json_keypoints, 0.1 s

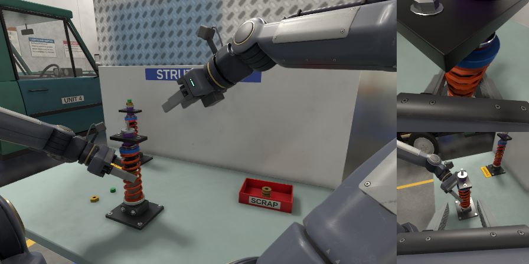R 402 24 371, 26 81 -53, 95 -31 0, 52. L 464 208 142, 43 -73 -53, -86 -51 0, 57. Base. Camera -92 -199 455, 91 32 -27, 33 -95 -1
{"right": {"points": [370.7, -72.9, 433.8, 368.0, 35.2, 370.6, 436.3, 13.0, 370.6]}, "left": {"points": [412.7, 296.1, 205.2, 431.2, 188.9, 141.5, 497.7, 228.1, 141.6]}, "base": [0.0, 0.0, 0.000]}

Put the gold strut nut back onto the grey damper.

{"right": {"points": [370.8, -73.0, 433.7, 368.1, 35.1, 370.5, 436.4, 13.0, 370.5]}, "left": {"points": [413.0, 295.3, 204.4, 418.9, 180.7, 140.8, 510.4, 234.6, 140.8]}}
